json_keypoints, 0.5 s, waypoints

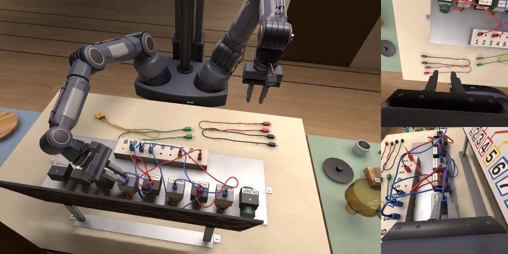R 680 -94 92, 1 72 -70, 100 0 1, 13. L 412 300 253, 0 0 -100, 0 -100 0, 31. Base. Camera 1043 158 797, -65 -7 -75, -14 99 3
{"right": {"points": [679.1, -179.9, 175.8, 663.6, -93.9, 92.0, 696.4, -94.0, 92.2]}, "left": {"points": [411.9, 299.9, 372.5, 412.0, 274.6, 252.5, 412.2, 325.4, 252.6]}, "base": [0.0, 0.0, 0.000]}

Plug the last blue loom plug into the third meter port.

{"right": {"points": [679.0, -179.3, 175.4, 653.4, -93.8, 90.9, 706.7, -94.6, 90.8]}, "left": {"points": [411.0, 300.0, 372.4, 412.0, 274.0, 252.5, 412.1, 325.5, 252.4]}, "base": [0.0, 0.1, 0.000]}
